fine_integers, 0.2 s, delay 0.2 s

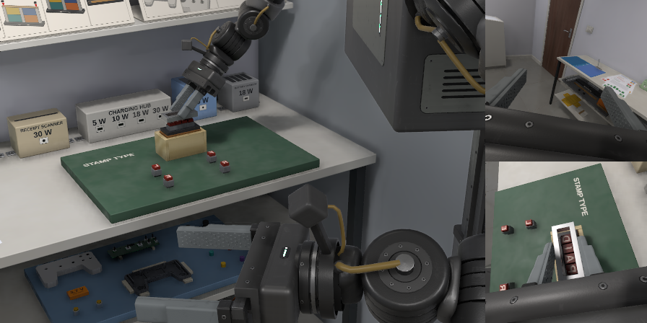R 435 -648 131, 62 33 -71, 47 -88 0, 34. L 390 410 364, 96 -25 -7, -25 -97 1, 110. Camera 344 970 727, -3 -91 -41, -100 4 -2
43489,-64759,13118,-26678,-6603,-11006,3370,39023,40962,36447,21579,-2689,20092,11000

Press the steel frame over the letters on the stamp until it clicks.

43392,-64803,12199,-26676,-6594,-11012,2376,39016,40964,36452,21576,-2684,20093,11000
